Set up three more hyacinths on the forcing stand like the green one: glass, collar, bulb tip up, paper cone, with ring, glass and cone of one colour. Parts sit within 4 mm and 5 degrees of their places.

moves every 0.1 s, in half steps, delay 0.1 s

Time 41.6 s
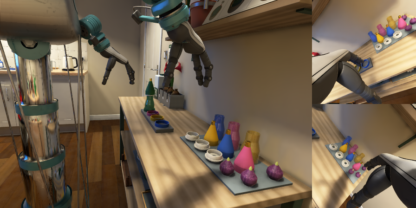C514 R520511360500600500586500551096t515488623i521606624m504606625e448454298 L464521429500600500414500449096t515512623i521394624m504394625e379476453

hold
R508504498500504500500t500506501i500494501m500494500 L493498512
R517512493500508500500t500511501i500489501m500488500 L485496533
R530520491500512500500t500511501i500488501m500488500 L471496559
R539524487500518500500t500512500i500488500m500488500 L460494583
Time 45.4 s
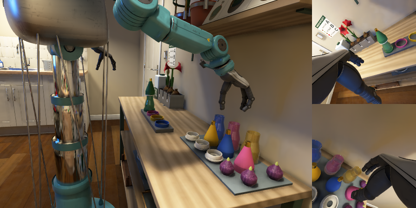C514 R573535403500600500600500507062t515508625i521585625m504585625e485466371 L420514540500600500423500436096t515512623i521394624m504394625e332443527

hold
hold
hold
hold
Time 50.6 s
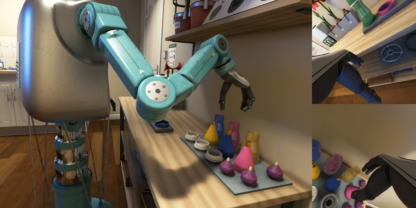C514 R573535403500600500600500507062t515508625i521585625m504585625e502523358 L420586540500600500423500436096t515512623i521394624m504394625e331521516

L500502500
hold
hold
hold
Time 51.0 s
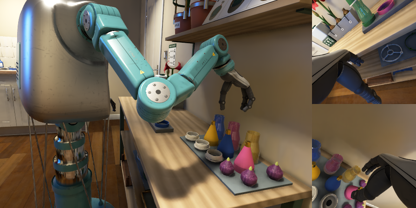C514 R573535403500600500600500507062t515508625i521585625m504585625e502523358 L420586540500600500423500436096t515512623i521394624m504394625e331521515

hold
R506490509
R513484522500498500500
R529496547500494500500
R542516570500494500500
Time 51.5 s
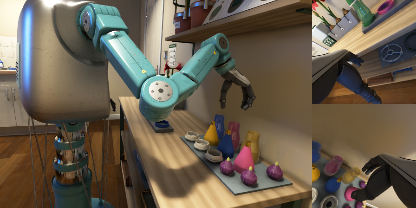C514 R575533406500600500600500508062t515508625i521585625m504585625e506522362 L420586540500600500423500436096t515512623i521394624m504394625e331521515

R550534583500492500500
R551546584500492500500
R546560578500492500500
R539568565501494498500
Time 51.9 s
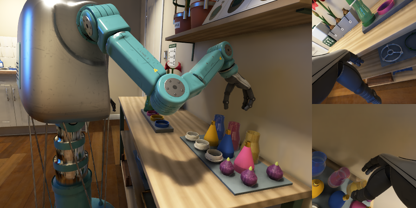C514 R585541423499600500599501513062t515508625i521585625m504585625e513522375 L420586540500600500423500436096t515512623i521394624m504394625e331521515

R524566541
R511554518
R504532505
R499512502
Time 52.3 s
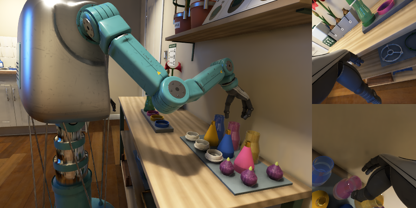C514 R590553431500600500599500515062t515508625i521585625m504585625e512524380 L420586540500600500423500436096t515512623i521394624m504394625e331521515

hold
hold
hold
R501522498
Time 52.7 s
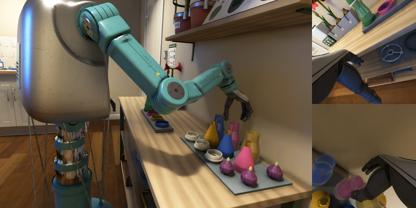C514 R589554431500600500599500515062t515508625i521585625m504585625e512525380 L420586540500600500423500436096t515512623i521394624m504394625e331521515

R501542498t500502500i500497500m500497500
R498550499t500504500i500495500m500495500
R500542500t500504500i500495500m500495500
R500526500t500504500i500495500m500495500
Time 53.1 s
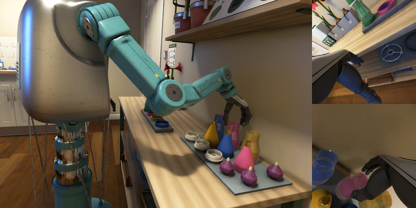C514 R589562431500600500599500515056t515511625i521581625m504582625e510527381 L420586540500600500423500436096t515512623i521394624m504394625e331521515

R500510500t500504500i500495500m500495500
Rt500504500i500495500m500495500
Rt500504500i500495500m500495500
Rt500504500i500495500m500495500
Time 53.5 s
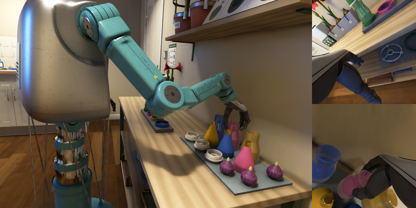C514 R589564430500600500599500515047t516514625i521576625m504576625e509527381 L420586540500600500423500436096t515512623i521394624m504394625e331521515

Rt499500500i500501500m500498500
Rt500507499i500497499m500498499
Rt501515497i500492498m500496498
Rt501521496i500488498m500494498
R500490500t501519496
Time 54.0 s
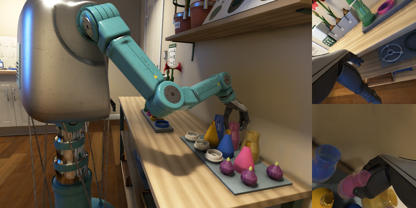C514 R589564431500600500599500515041t516518624i521574625m504574625e509527381 L420586540500600500423500436096t515512623i521394624m504394625e331521515

R500472500t501520496i499487497m500492498
R500446500
R497422500
R488406499500498500500i499487498
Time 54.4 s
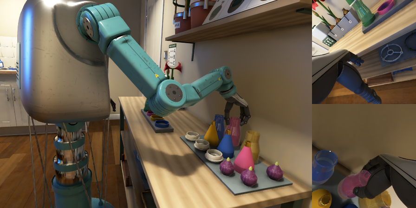C514 R589554431500600500599500515041t515518624i521573625m504574625e512525380 L420586540500600500423500436096t515512623i521394624m504394625e331521515

R477400497500496500500
R458406493499496502500
R436418489499494502500
R416442489500492500500
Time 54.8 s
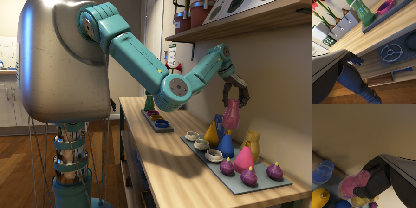C514 R581535429500600500598500518041t515518624i521573625m504574625e514521377 L420586540500600500423500436096t515512623i521394624m504394625e331521515

R401468485500490500500
R393490492499488502500
R392502503499486502500
R396510524500486503500
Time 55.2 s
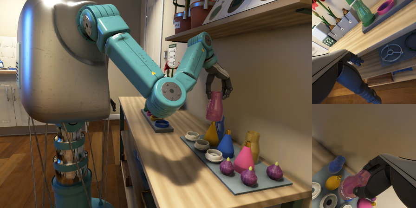C514 R559531428501600500596499527041t515518624i521573625m504574625e507525369 L420586540500600500423500436096t515512623i521394624m504394625e331521515

R404512547500484503500
R412514566500482503500
R424514578499482502500
R431512584499482502500
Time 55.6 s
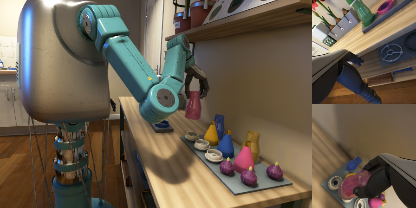C514 R541533440501600500592500538041t515518624i521573625m504574625e504530375 L420586540500600500423500436096t515512623i521394624m504394625e331521515

R437512590502480501500
R441512594502480501500
R447512596502482501500
R451510598500482500500
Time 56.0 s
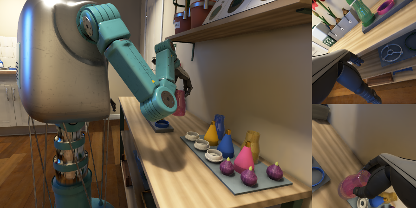C514 R528536460500600500586500551041t515518624i521573625m504574625e505533390 L420586540500600500423500436096t515512623i521394624m504394625e331521515

R455510599500482500500
R457510600502482501500
R458510601502482501500
R458510601502482501500
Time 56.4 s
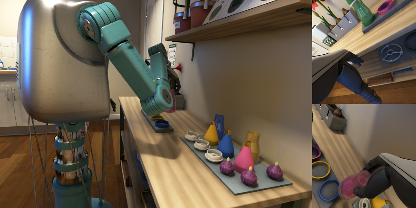C514 R519539481500600500579500561041t515518624i521573625m504574625e503533407 L420586540500600500423500436096t515512623i521394624m504394625e331521515

R459512600500482500500e494486568
R459512600501482498500e510472560
R459514600503482500500e524458558
R459516600502484501500e524452558
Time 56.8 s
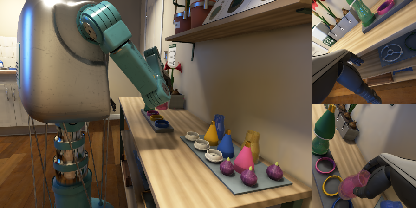C514 R510541502501600499570500571041t515518624i521573625m504574625e504528421 L420586540500600500423500436096t515512623i521394624m504394625e331521515

R459518600502484501500e503460565
R461518594502484501500e483474562
R464522583502484501500
R473524565502488501500
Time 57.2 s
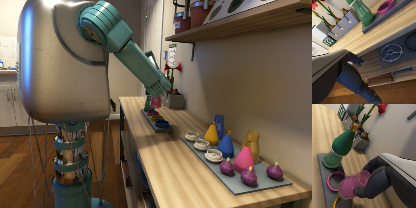C514 R502546522500600499562501579041t515518624i521573626m504574625e502521435 L420586540500600500423500436096t515512623i521394624m504394625e331521515

R484526541502492501500
R493520520
R498510506
hold
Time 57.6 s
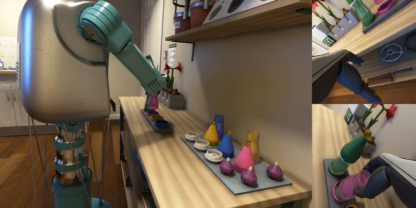C514 R500550528500600499559500581041t515518624i521573625m504574625e499521438 L420586540500600500423500436096t515512623i521394624m504394625e331521515

hold
hold
R499516502
R498534503
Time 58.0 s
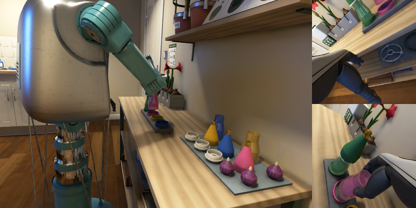C514 R500551528500600500559500581041t515518624i521573625m504574625e498521438 L420586540500600500423500436096t515512623i521394624m504394625e331521515

R498540503
R499532502
R500528500
R500522500
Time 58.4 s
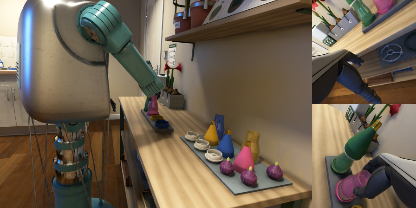C514 R499559528500600500559500581041t515518624i521573625m504574625e497523437 L420586540500600500423500436096t515512623i521394624m504394625e331521515

R500514500
R500504500
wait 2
R500502500t500510499i500493499m501496500
R500504500t501500500i500499500m500499500
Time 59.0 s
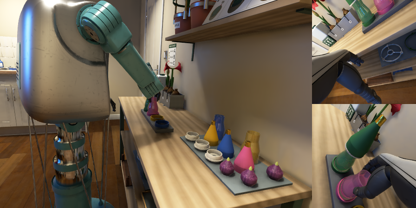C514 R500560528500600500559500581041t515518624i521573625m504574625e496524437 L420586540500600500423500436096t515512623i521394624m504394625e331521515

Rt500499500i500501500m500501500
Rt500499500i500502500m500502500
Rt500499500i500503500m500503500
Rt500498500i500503500m500503500
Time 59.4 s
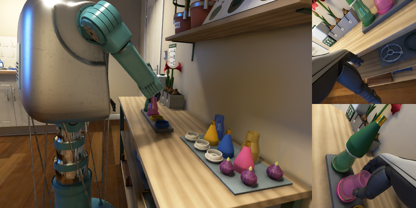C514 R500561528500600500559500581045t515515624i521575626m504575625e496524437 L420586540500600500423500436096t515512623i521394624m504394625e331521515

Rt500492500i500509500m500508500
R500496500t500493500m500508500
R501478498t500497500
R506458492
